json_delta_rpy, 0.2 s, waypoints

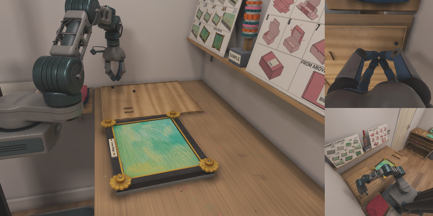R 403 404 95, -1 5 -100, 71 71 3, 7, tips 0 -13 158, 13 0 157, 0 13 157, -13 0 157. Base. Camera 341 -844 520, 21 87 -44, 97 -23 1

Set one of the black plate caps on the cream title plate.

{"arm": {"position": {"x": 0.5, "y": 49.1, "z": -6.0}, "rotation": {"roll": 1.1, "pitch": -0.2, "yaw": -0.5}, "thumb": {"thumb_x": 0.0, "thumb_y": 0.1, "thumb_z": 0.1}, "index": {"index_x": -0.3, "index_y": 0.0, "index_z": -0.1}, "middle": {"middle_x": 0.0, "middle_y": 0.3, "middle_z": 0.1}, "ring": {"ring_x": 0.1, "ring_y": 0.0, "ring_z": 0.0}}}
